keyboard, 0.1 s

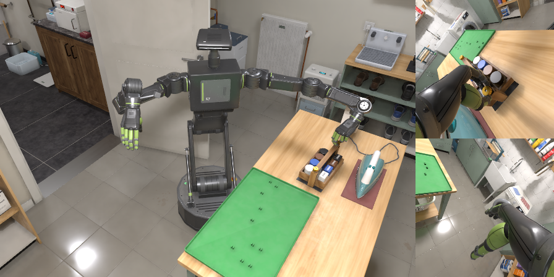R -297 906 1085, 0 100 0, -4 0 -100, 96, tips 15 -12 123, 21 106 124, 4 106 125, -13 107 122, -28 104 102. L 695 1128 1328, -1 100 -3, 85 3 52, 21, tips 14 -29 124, 24 -66 125, 5 -64 125, -10 -43 56, -22 -42 51. Base. Camera 1256, 0 64 77, 100 0 0

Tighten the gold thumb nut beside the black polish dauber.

L> q7 z8 thumb 0 1 0 index 0 -1 0 middle 0 -1 0
